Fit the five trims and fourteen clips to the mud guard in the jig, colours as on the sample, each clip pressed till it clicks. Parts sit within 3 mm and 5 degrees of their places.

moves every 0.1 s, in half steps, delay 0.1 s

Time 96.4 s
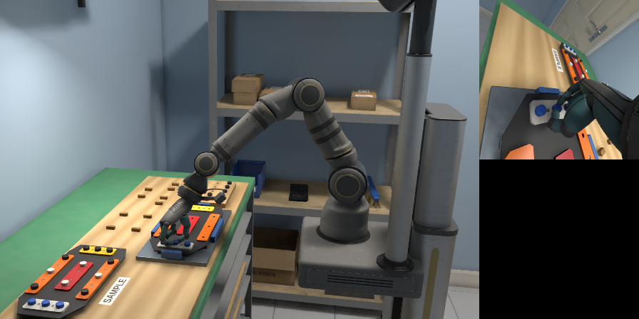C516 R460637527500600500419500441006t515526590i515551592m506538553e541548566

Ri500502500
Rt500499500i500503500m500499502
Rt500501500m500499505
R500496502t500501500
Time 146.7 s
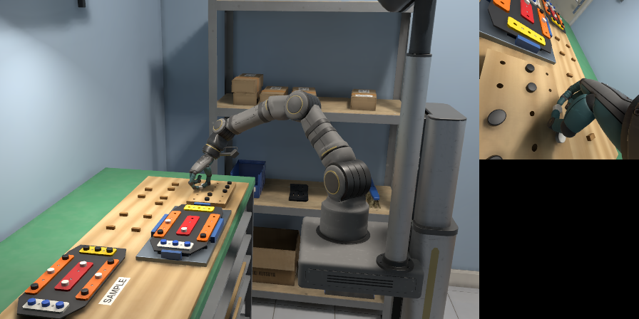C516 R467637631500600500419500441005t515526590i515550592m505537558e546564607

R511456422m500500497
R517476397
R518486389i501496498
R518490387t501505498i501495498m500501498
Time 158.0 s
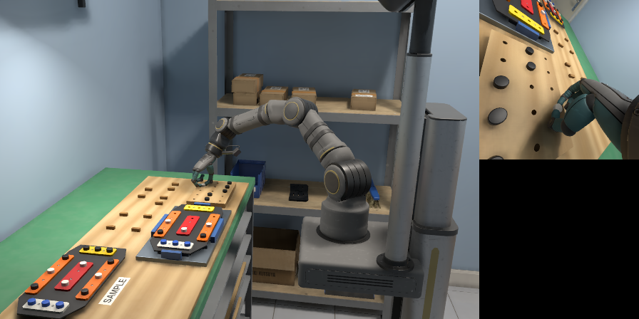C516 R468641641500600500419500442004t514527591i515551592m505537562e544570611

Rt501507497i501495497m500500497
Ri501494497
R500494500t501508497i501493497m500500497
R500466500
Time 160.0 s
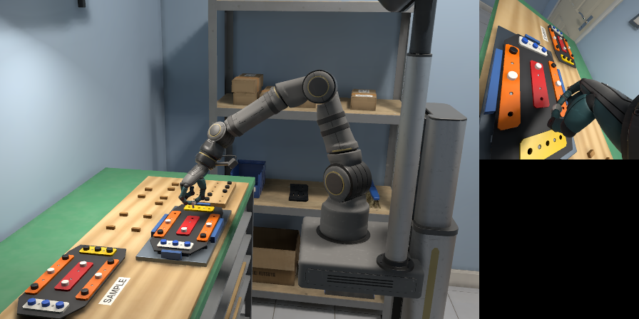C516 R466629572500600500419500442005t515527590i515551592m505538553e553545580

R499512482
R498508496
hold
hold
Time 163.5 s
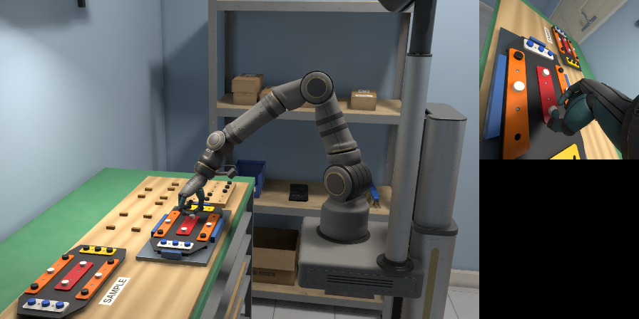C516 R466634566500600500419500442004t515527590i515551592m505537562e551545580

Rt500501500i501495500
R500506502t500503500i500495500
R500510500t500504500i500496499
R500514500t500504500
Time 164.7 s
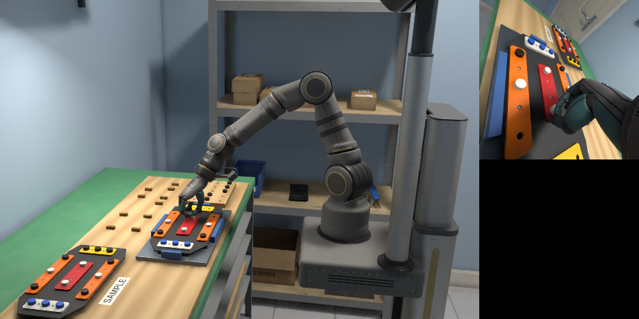C516 R466636567499600500419499442000t514534589i516543590m505537562e550546581

Ri499502502
R500518500t500497501
R500500500t500495501i499505502
R500482506t500492502i498509502
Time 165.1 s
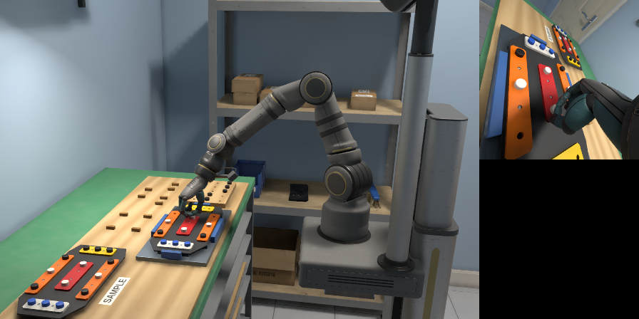C516 R466636567500600500419500442000t514534588i516543589m505537562e550546581

R507474522t500491503i498511503
R515472546t500494501i499508501
R524478575
R531484597
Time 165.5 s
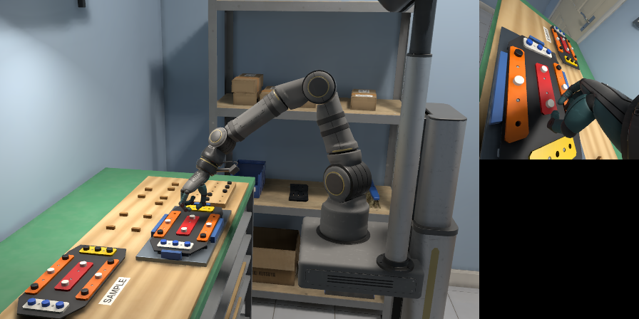C516 R468632572500600500419500442008t514525591i515554592m505537562e553545580

R536488611t500499500
R538492615
R538498617
R540502617
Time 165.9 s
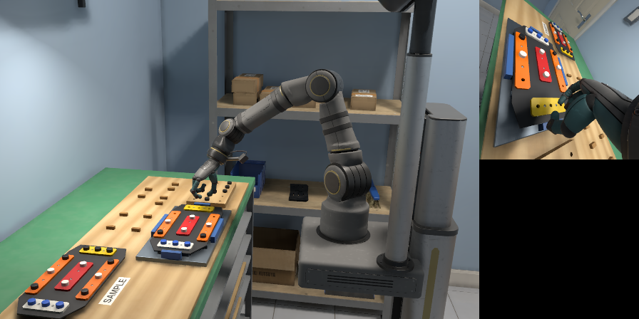C516 R474630591500600500419500442009t514524591i515555592m505537562e557544583

R538504617
R538508617
R538514615
R535518605
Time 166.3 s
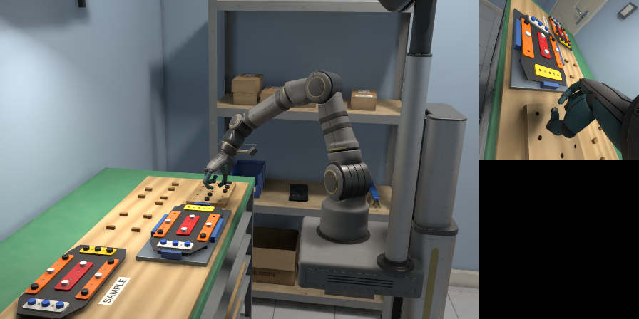C516 R482631613500600500419500442009t514524591i515555592m505537562e558547590

R529520585
R520522563
R511522536
R504516514
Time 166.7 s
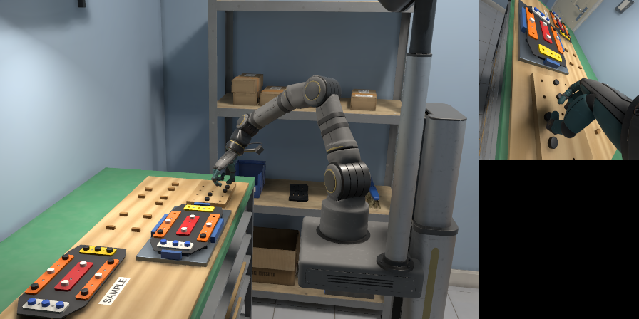C516 R487635627500600500419500442009t514524591i515555592m505537562e558551598

R500508502
hold
hold
hold
R498514500
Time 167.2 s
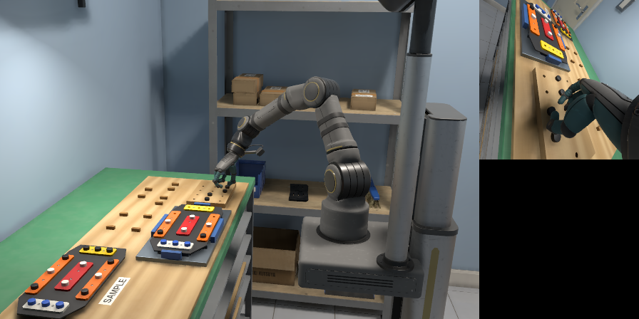C516 R487636628500600500419500442009t514524591i515555592m505537562e558552600

R498528500
R498528500
R500516500t500503500i500497500
Rt500505500i500495500
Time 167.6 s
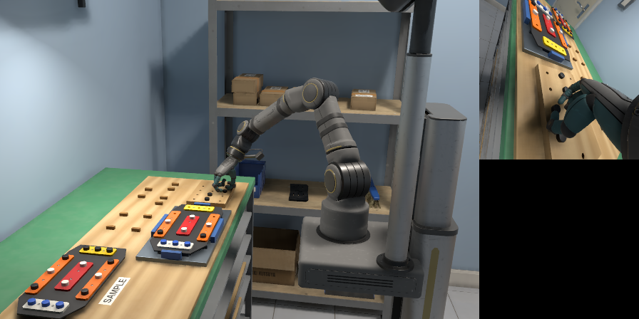C516 R487640628500600500419500442009t514524591i515555592m505537562e557553601

R500504500
Ri501495500
Rt501500499i501498499
Rt501503497i501495497m500500497
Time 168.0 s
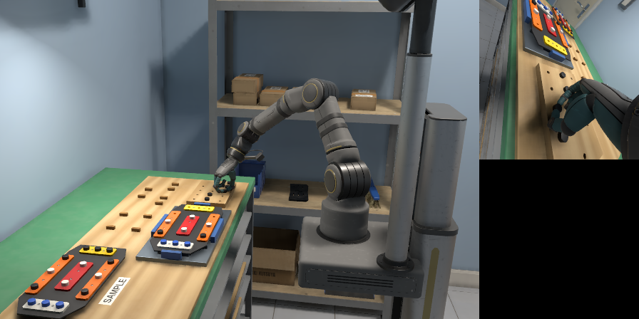C516 R487641628500600500419500442004t514527591i515551592m505537562e557554602

Rt501506496i501493495
Ri501494497
R500494500t500508497i501493497m500500497
R500466500
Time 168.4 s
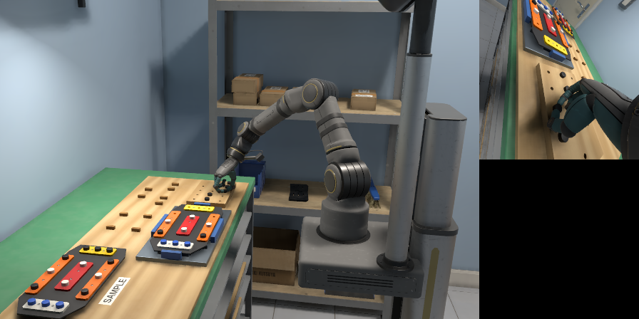C516 R487641628500600500419500442005t515527590i515551591m505537559e557554602

R496438494m500500497
R475436463t501507497m500500497
R452454426
R437474400
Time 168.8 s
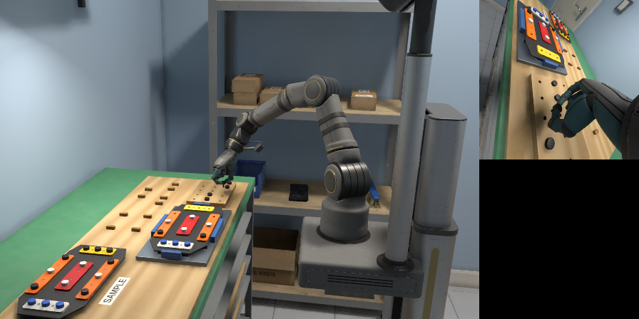C516 R485632625500600500419500442004t514527590i515551592m505537556e558551598

R433484392m500500498
R433490392
R431494392
R430496390
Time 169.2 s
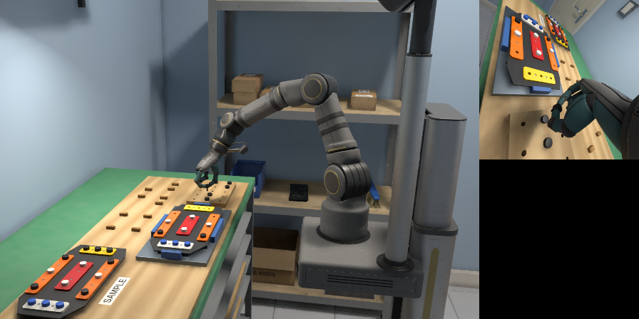C516 R472629605500600500419500442004t514527590i515551592m505537554e555548591

R432500390
R435502394
R437504400
R445508416
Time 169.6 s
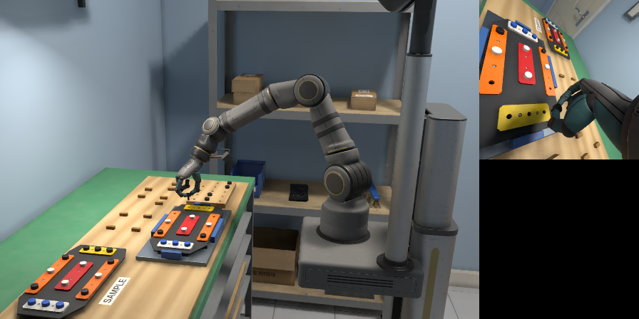C516 R460629586500600500419500442004t514527590i515551592m505537553e549548587

R458510435
R475512463
R489514484
hold
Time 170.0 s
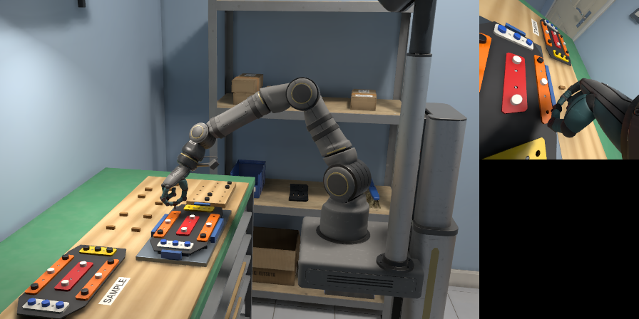C516 R453631575500600500419500442004t514527590i515551592m505537553e543551585

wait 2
R500500502
hold
R500500502
R500500504
hold
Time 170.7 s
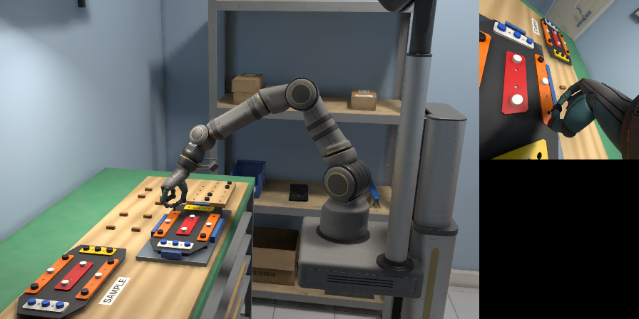C516 R453632575500600500419500442004t514527590i515551592m505537553e542551585

hold
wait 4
R500502500
R500506500
R500512500
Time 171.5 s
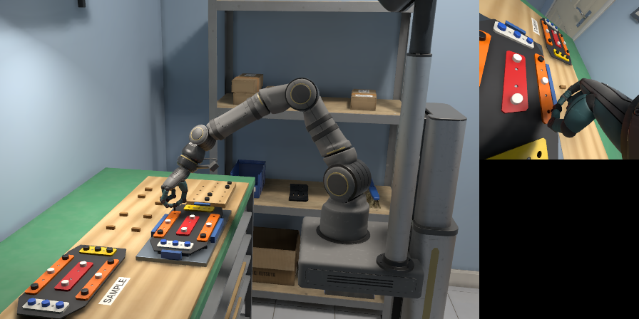C516 R453632575500600500419500442004t514527590i515551592m505537553e542551585

R500514500
R500514500
R500512500
R500512502
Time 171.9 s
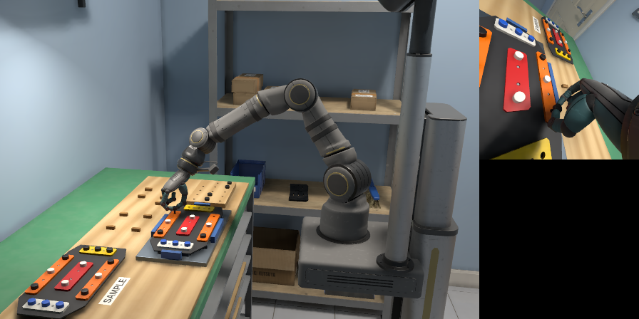C516 R453634575500600500419500442004t514527590i515551592m505537553e542552586

R500512502
R500510502
R500506500
hold
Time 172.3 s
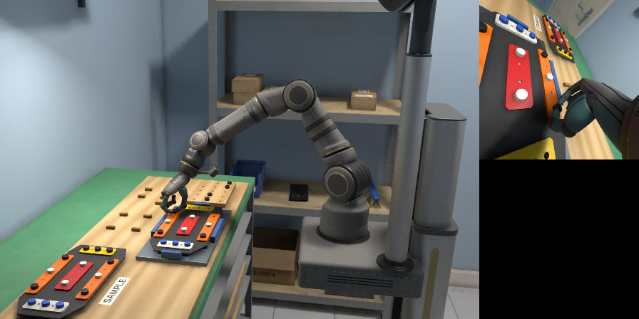C516 R453636575500600500419500442004t515527590i515551592m505537553e541552586

hold
Rm500501499
Rt501503499i501496498
Rt500499500i500500501m500499500
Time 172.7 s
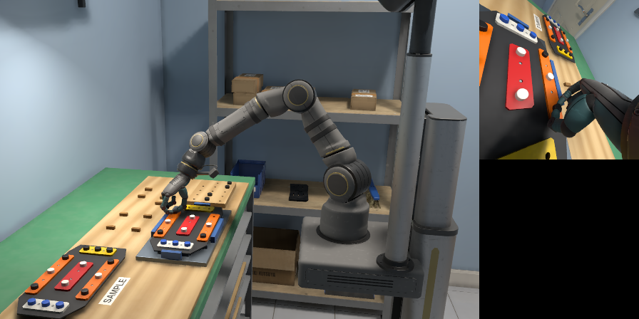C516 R453637575500600500419500442005t515527590i515551592m505537553e541552586

Ri500501500m500499501
Rt500498500i500502500
Rt500498500i500503499
Rt500498500
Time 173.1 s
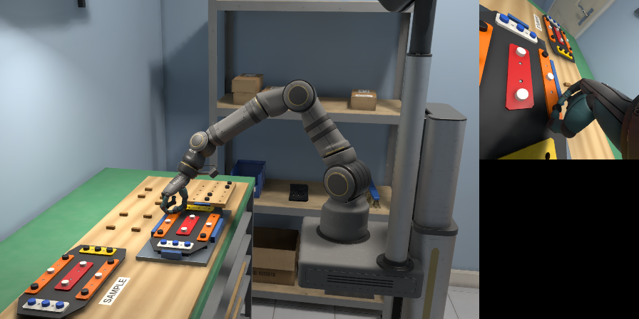C516 R453637575500600500419500442007t515525590i515552592m505537553e541552586

Ri500502500m500500502
Rm500500505
R498494502m500500505
R498486502m500500507
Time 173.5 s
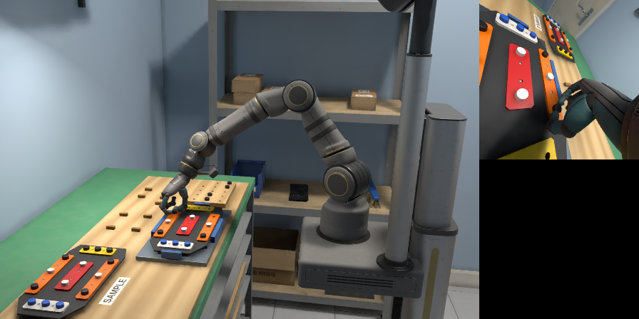C516 R453637575500600500419500442009t515523590i515554592m505536557e541552586

R498482500t500505500i500495500
R500486500
Ri500495500
R500498502i501495500
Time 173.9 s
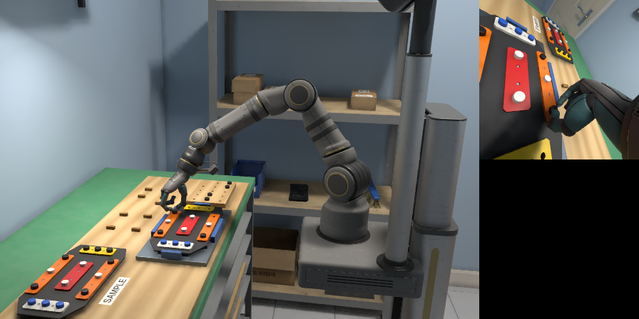C516 R453634575500600500419500442004t515527590i515550592m505536562e541552586

R500502502t500501500i501495500
R500504500t500501500i501495500
R500506500t500503500i500495499
R500510500t500504500
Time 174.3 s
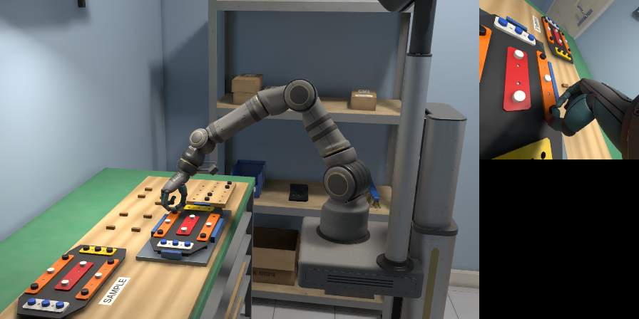C516 R453635575500600500419500442000t515529590i516545592m505536562e541552586

R500514500t500504500i500498500
R500518500t500504500
R500522502t500503501
R500526502t500503501
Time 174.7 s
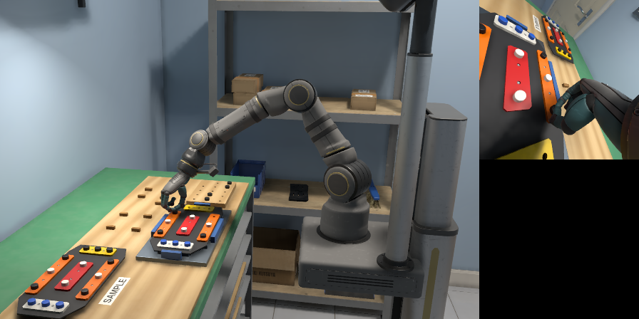C516 R453636575500600500419500442000t514533590i516542590m505536562e541552586

R500526502
hold
hold
R500506500t500496501i499508502
R502486504t500489502i498515502
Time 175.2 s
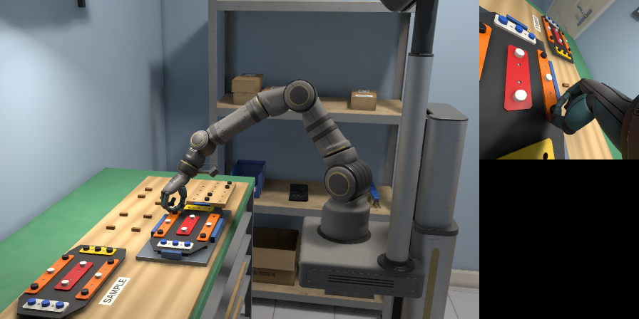C516 R453636575499600500419499442000t514534589i516543590m506536563e541553586

R509474516t500486502i497517502
R521468535t500490501
R534474561t500498500i500502500
R547482583i500497500
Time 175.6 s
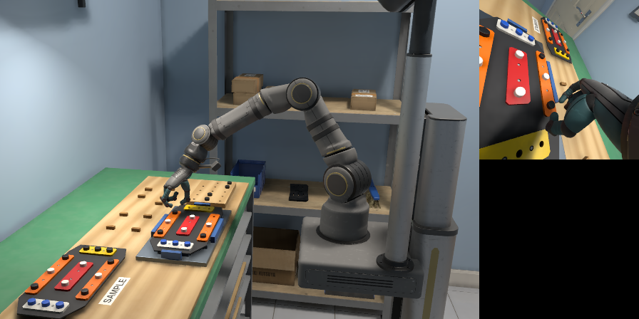C516 R455632579500600500419500442014t514521591i514559592m505536563e543551586

R553490596
R557498600i500498500
R557508600t500501500
R555516594
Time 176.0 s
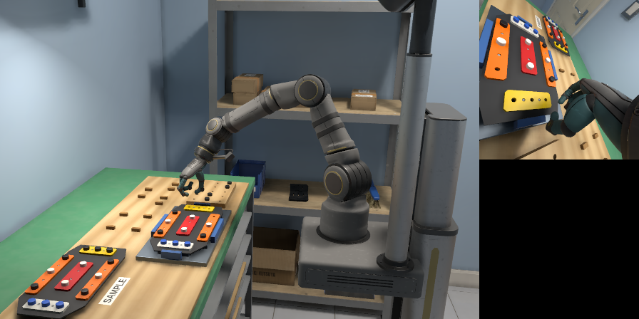C516 R465630596500600500419500442010t514523591i514556592m505536563e550549589

R547522581e519510533
R534526561
R519524535
R509520516
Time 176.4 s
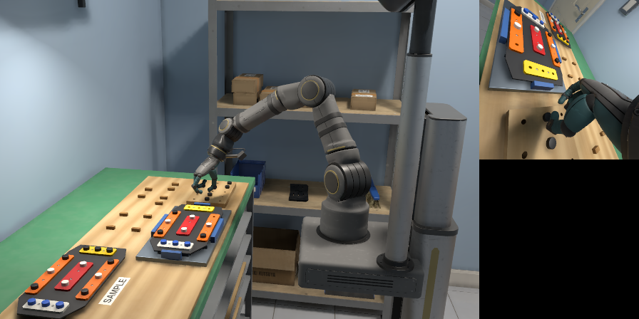C516 R473634609500600500419500442010t514524591i514556592m505536563e553550595

R502512504
hold
hold
hold
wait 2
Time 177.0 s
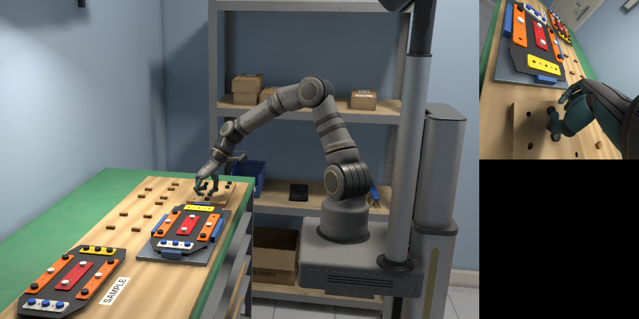C516 R474636610500600500419500442010t514524591i514556592m505536563e553551596

R498498498
hold
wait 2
R500514500
R500528500
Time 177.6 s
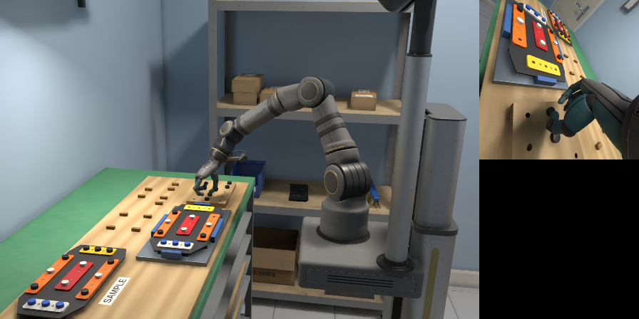C516 R473636610500600500419500442010t514524591i514556592m505536563e553551596

R500526500
R498516500t500502500i500497500
Rt500504500i500495500
R500504500i501495500
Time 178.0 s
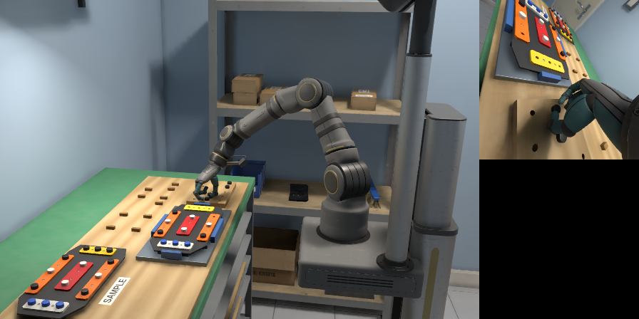C516 R473640610500600500419500442009t514524591i514555592m505536563e552553598

Rt500499500i501494500
Rt500498499i500498499
Rt500501498i500497498m500500499
Rt501506497i501496497m500500497
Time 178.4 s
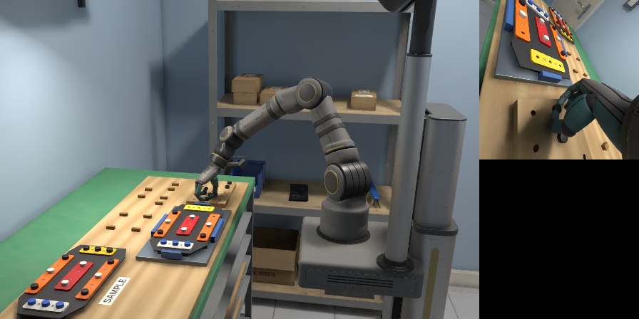C516 R473641610500600500419500442006t514525591i515550592m505536563e552553598

Rt501508497i501494497
R498494500m500500497
R498466500t501508497i501493497m500500497
R500440494
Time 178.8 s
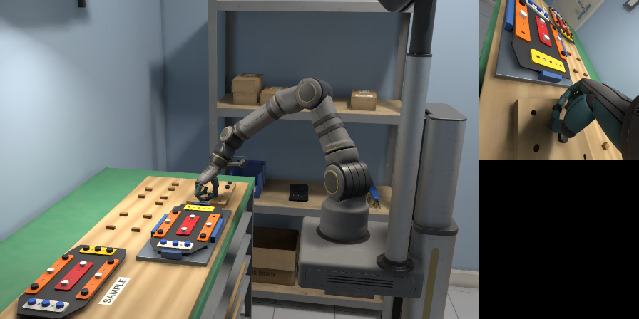C516 R473640610500600500419500442005t514526590i515550591m506537560e552553598

R507436468m500500497
R514452436
R519472413
R519484405i502492496m500500498
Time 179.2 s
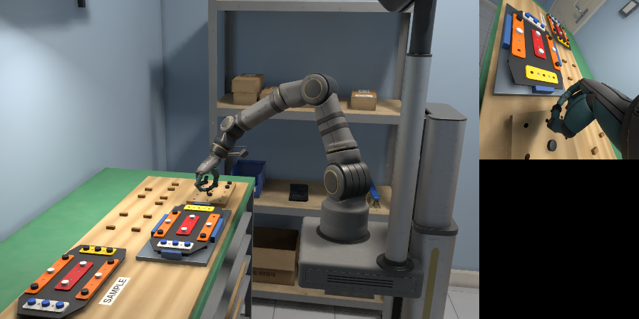C516 R474631605500600500419500442005t515526590i515550592m506537556e556548591

R519492405
R519496405
R519500405m500501498
R519504409
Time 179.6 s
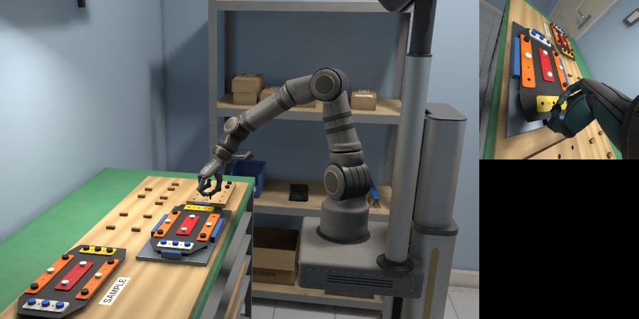C516 R478628587500600500419500442004t515526590i516550592m506537554e560543579

R517508421500500500500
R514512436
R509514460
R503514482
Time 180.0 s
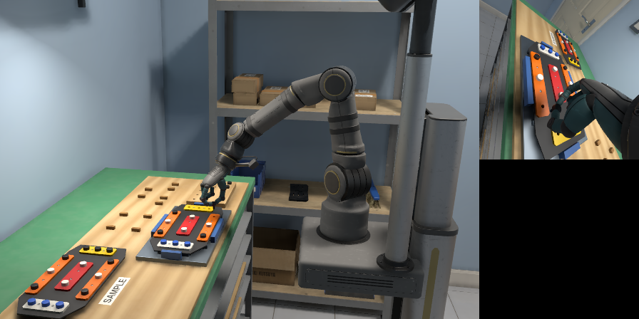C516 R481630572500600501419500442005t515526590i516550592m506538553e563541570

R500510496
hold
hold
hold
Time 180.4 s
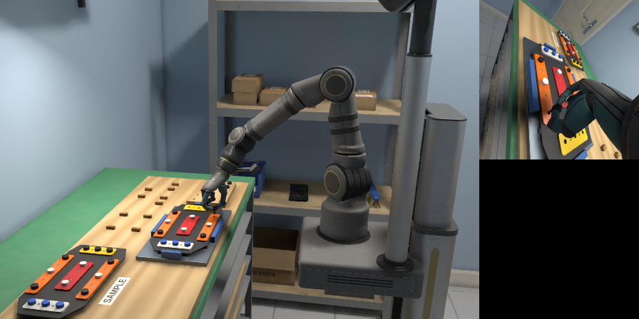C516 R481632570500600500419500442005t515526590i516550592m506538553e563541570

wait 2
R498502502
R498506502500500504500
R498510502
R498512500
R498512500
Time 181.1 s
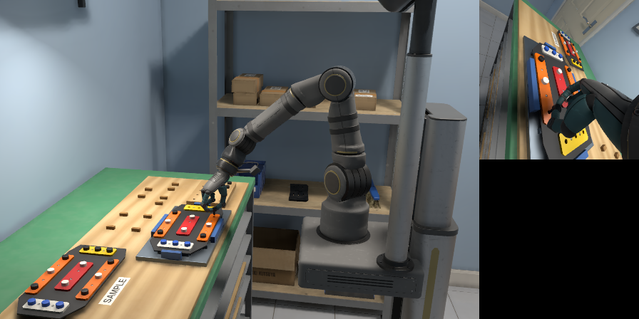C516 R481633570498600500419499442005t515526590i516550592m506538553e563541571

R500514500
R500514502
R500512502
R500508502t502508497
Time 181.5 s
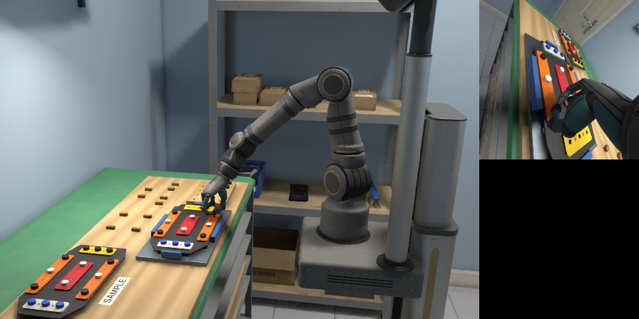C516 R481635570498600500419499442005t515526590i516550592m506538553e562541572

R500506500
hold
hold
hold
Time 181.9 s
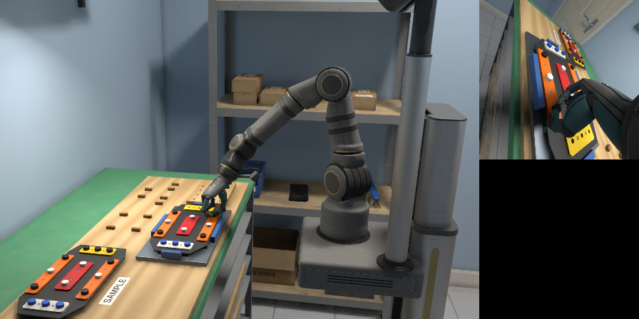C516 R481637570498600500419499442005t515526590i516549592m506538553e561541573

Rt501505498i500495497
Rt500501500i500499500
Rt500499500i500501500
Rt500498500i501502500
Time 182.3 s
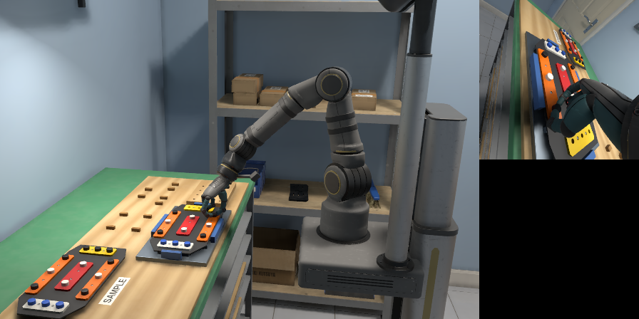C516 R481637570498600500419499442005t516526590i516550592m506538553e561541573

Rt500498500i500502500
Rt500497500i500503500
hold
Rt499500500i499503500m500499504
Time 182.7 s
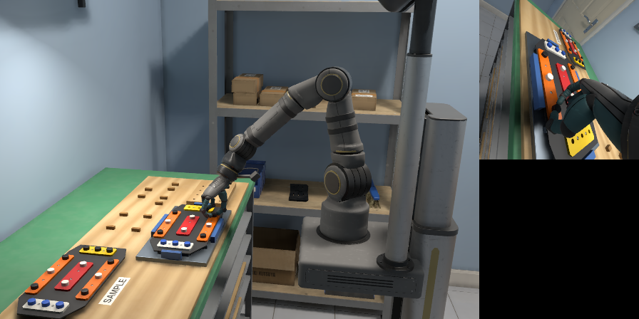C516 R481637570498600500419499442009t515523591i516552592m506538553e561541573

R500496502m500498506
R500488502m500499507
R500482500t500504500i500495500m500500506
R500484500t500505500
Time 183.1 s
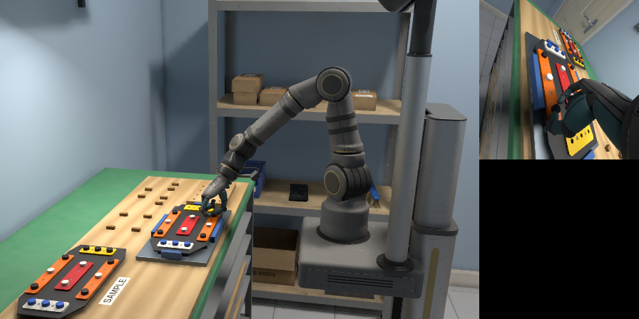C516 R481636570498600500419499442010t515523591i515555592m506536558e562541573

Ri500494500
R498498502t500503500i500494500
R498502502i500494500
R498504500t500502500i501494499
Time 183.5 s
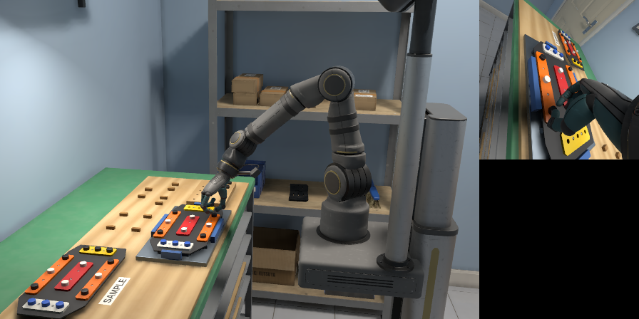C516 R481634570498600501419499442002t515528591i515548592m506536562e563541571

R500506500t500503500
R500510500t500504500
R500514502t500504500
R500516502t500504500
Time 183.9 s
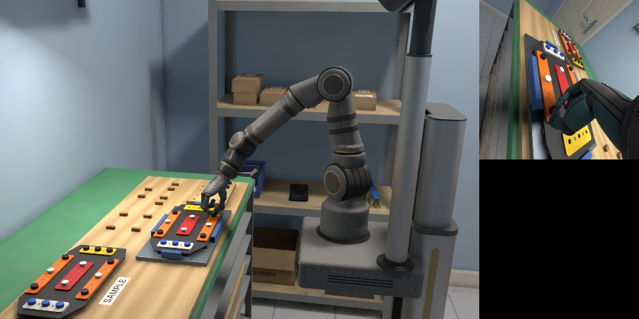C516 R481635570498600500419499442000t515531591i516543591m506536562e562541572

R500520502t500504500
R500524500
R500526500
hold
